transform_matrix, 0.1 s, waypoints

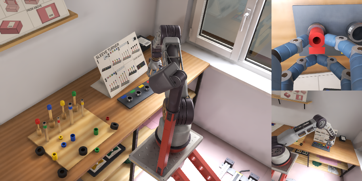R 717 -490 71, -1 0 -100, 8 100 0, 20, tips 18 -18 146, 18 19 146, -18 5 142, -18 -6 142. Base. Camera -217 962 1425, 45 -61 -65, -77 -64 6
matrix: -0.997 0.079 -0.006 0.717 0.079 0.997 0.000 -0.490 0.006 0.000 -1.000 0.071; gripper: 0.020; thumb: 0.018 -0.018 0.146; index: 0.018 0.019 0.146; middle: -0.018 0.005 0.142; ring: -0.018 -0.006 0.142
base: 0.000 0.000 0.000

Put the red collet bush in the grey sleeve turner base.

matrix: -0.998 0.070 -0.004 0.717 0.070 0.998 -0.002 -0.490 0.004 -0.002 -1.000 0.062; gripper: 0.006; thumb: 0.018 -0.001 0.140; index: 0.018 -0.006 0.136; middle: -0.018 -0.005 0.137; ring: -0.018 0.004 0.137
base: 0.000 -0.001 0.000
